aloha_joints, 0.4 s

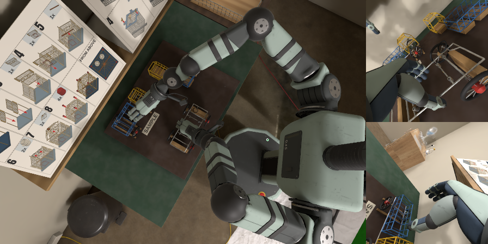R joints 120 29 46 87 8 -5 -78, 648 -83 211, 37 10 -92, 53 80 30, 68, tips 13 -1 104, 18 79 105, 4 79 105, -10 80 102. L joints 120 -7 43 107 25 24 0, 465 -83 72, -2 -17 -98, -93 36 -5, 60, tips 13 0 105, 17 -77 105, 4 -69 106, -11 -72 102. Torso joints 739. Base. Camera 464 90 1099, 3 -18 -98, -99 -16 0
[2.091, -0.119, 0.750, 1.876, 0.431, 0.422, 0.000, 0.75, 0.013, 0.000, 0.105, 0.017, -0.077, 0.105, 0.004, -0.069, 0.106, -0.011, -0.072, 0.102, 2.090, 0.507, 0.800, 1.521, 0.142, -0.092, -1.366, 0.84, 0.013, -0.001, 0.104, 0.018, 0.079, 0.105, 0.004, 0.079, 0.105, -0.010, 0.080, 0.102, 0.739, 0.000, 0.000, 0.000]

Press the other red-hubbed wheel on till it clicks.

[2.075, -0.126, 0.740, 1.883, 0.428, 0.447, 0.003, 0.57, 0.012, -0.014, 0.106, 0.018, -0.069, 0.107, 0.004, -0.065, 0.105, -0.010, -0.069, 0.102, 2.090, 0.508, 0.800, 1.522, 0.142, -0.092, -1.366, 0.84, 0.013, 0.000, 0.104, 0.018, 0.079, 0.105, 0.004, 0.079, 0.105, -0.010, 0.080, 0.102, 0.739, 0.000, 0.000, 0.000]
